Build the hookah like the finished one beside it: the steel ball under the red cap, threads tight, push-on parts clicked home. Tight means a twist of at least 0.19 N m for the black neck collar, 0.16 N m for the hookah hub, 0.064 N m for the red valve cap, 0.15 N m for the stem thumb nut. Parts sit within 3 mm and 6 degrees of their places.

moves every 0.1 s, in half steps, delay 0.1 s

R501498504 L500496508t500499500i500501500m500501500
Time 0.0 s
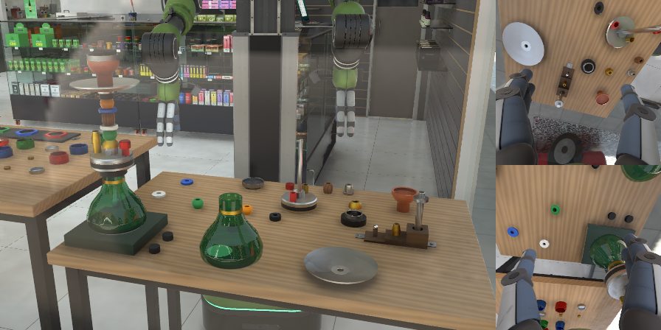C519 R452587575500600500493500400126t500425646i512574647m488574647e456501639 L560577556500600500507500600126t500575645i512426647m488426647e564481616

R501498504500498500500 L501500513500498500500t500491500i500509500m500509500e503512507
R501498504500494500500 L504506519500494500500t500488500i500512500m500512500e505538524
R501498504500486502500 L509518533500486500500t500489500i500511500m500511500
R503498505499476504500 L512532548500476502500t500489500i500511500m500511500
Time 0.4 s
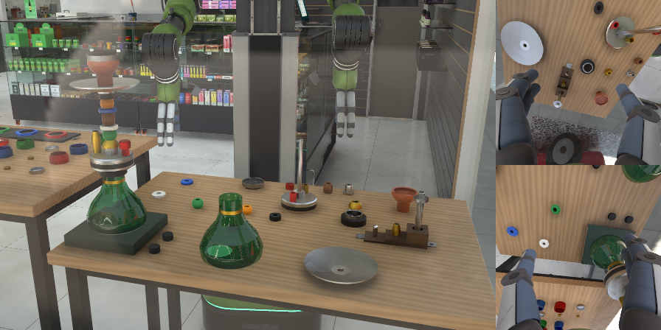C519 R452587575500600500496500400126t500425646i512574647m488574647e456501639 L560578558500600500503500600109t500564646i512437647m488437647e565487620

R505498507499468506500 L519552565500468502500t500489500i500511500m500511500
R507498508498462508500 L520566578500464502500t500489500i500511500m500511500
R506500509498458510500 L524578589498462500500t500495500i500503500m500503500
R508502510498456512500 L525584595498462498500t500479499i500515500m500515500
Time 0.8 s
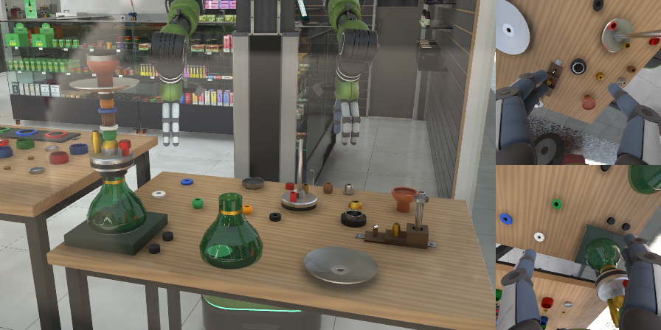C519 R453588576496600499517500401126t500425646i512574647m488574647e459503641 L564589569499600500484500599087t500553646i512448647m488448647e569504634

R510500512496454511500 L523584603498462498500t500498500i500502500m500502500
R511498515495452513500 L523580607500462498500t500480498i500517499m500517499
R516496522493448515500 L519572616500462498500t500507500i500496500m500496500
R523492527490442516500 L517562622500462498500
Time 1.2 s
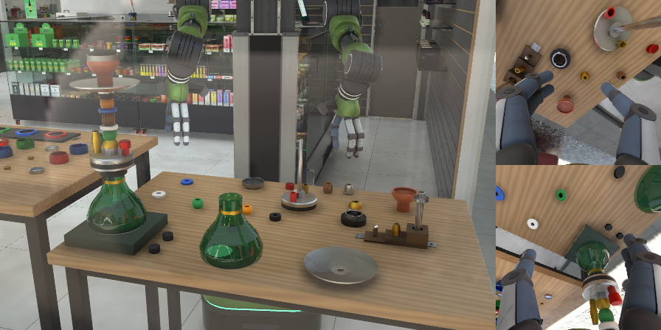C519 R454588577490599494544500410126t500425646i512574647m488574647e463510649 L568603587501600500462501592062t500539645i512459647m488459647e572517652

R527488536488436518500 L516552628500462500500i500492500m500492500
R532484543486432518500 L513546632500462500500
R534482550482428517500 L513542633500462500500
R534480550480428516500 L513542633500462500500
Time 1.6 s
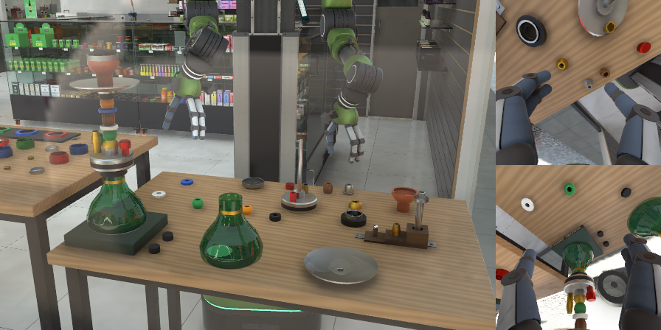C519 R460586583485597481575499434126t500425646i512574647m488574647e467520667 L570611608501600500442501582081t500549646i512451647m488451647e573525675

R534480552479426514500 L513542633500460502500
R532482550477428512500 L511542633500460502500
R532482550476426509500 L511542633500460502500
R532482550476428507500 L511542633500462500500
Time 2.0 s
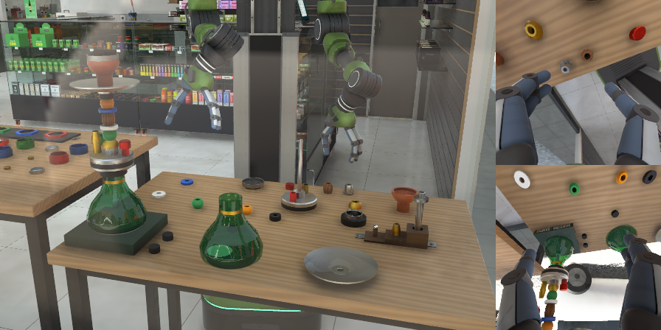C519 R466582591490592463596500472126t500425646i512574647m488574647e465527690 L573619631500600500425500566081t500549646i512451647m488451647e571528697

R532482550475426503500 L510540627500464500500
R533482548475426501500 L511536615500466500500
R533482548474426497500 L507528591500472500500
R533482548475428495500 L504520566500480500500
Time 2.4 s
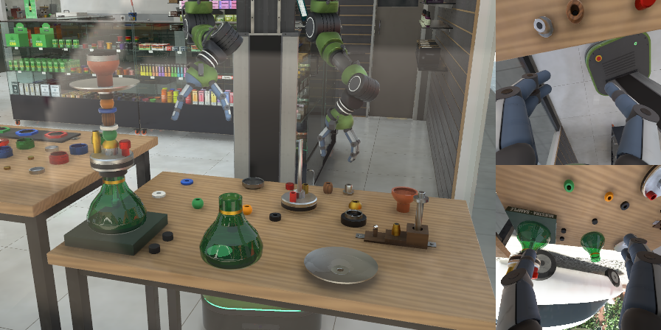C519 R473579600511585449598500521126t500425646i512574647m488574647e458528711 L575626652500600500412500548081t500549646i512451647m488451647e565527713

R529482545475432493500 L502512539
R528484541479436492500 L502506521
R522486531483448492500 L501502506500498498500
R516490522487464493500
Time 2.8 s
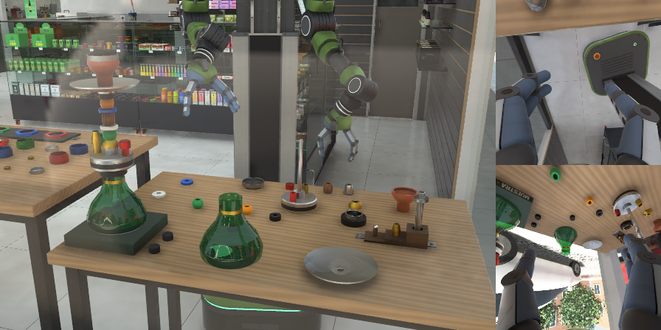C519 R478576606533579448584500554126t500425646i512574647m488574647e455525728 L575627656500600500411500545081t500549646i512451647m488451647e563526716

R509494514491478494500
hold
hold
hold
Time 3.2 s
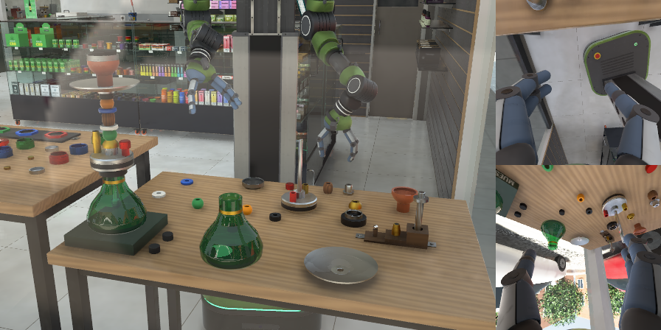C519 R478576607538576448581500559126t500425646i512574647m488574647e455524731 L575627656500600500410500545081t500549646i512451647m488451647e563526716

hold
B501501499
B504505494
B511513484
B520522472
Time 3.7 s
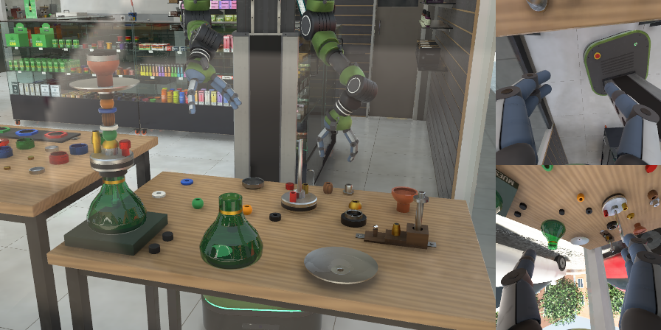C519 R478576607537576447582500557126t500425646i512574647m488574647e458524730 L575626653501600500411501547081t500549646i512451647m488451647e565526713

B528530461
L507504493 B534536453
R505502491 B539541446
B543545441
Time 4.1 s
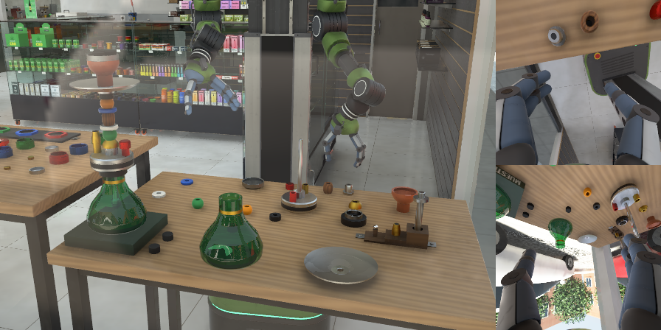C519 R477576599531576443588500548126t500425646i512574647m488574647e473524723 L579627634500600500417500556081t500549646i512451647m488451647e577526691

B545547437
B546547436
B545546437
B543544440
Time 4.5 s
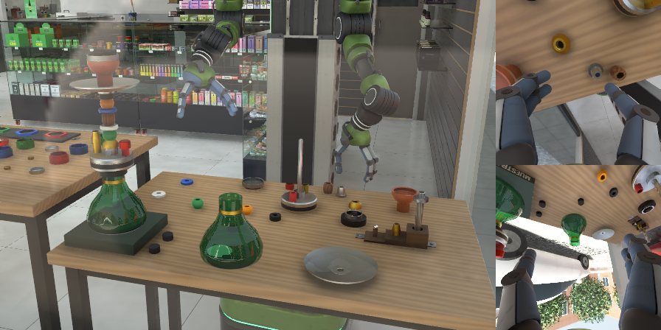C519 R472576585518576438596500528126t500425646i512574647m488574647e493524709 L580627598500600500431500572081t500549646i512451647m488451647e589526658

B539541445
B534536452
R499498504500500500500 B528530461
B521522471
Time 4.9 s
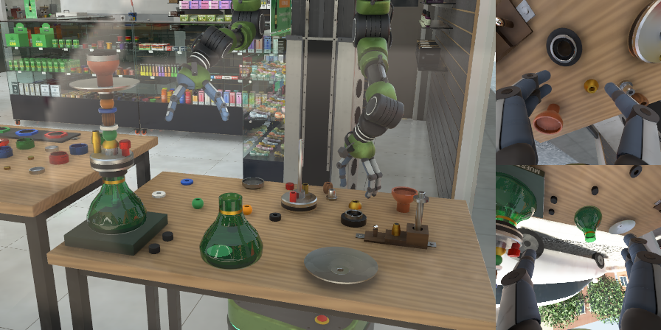C519 R468576577510576436599500515126t500425646i512574647m488574647e506524697 L576627575500600500441500581081t500549646i512451647m488451647e593526632

R498498509 B513514482
B505506492
hold
hold
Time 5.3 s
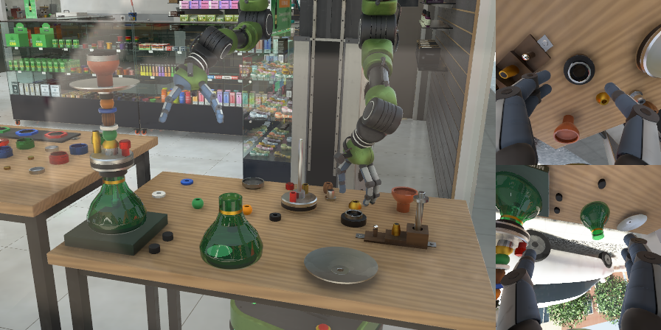C519 R466576574507577436599500510126t500425646i512574647m488574647e508524694 L573627567501600500445500584081t500549646i512451647m488451647e594526626

hold
hold
hold
hold
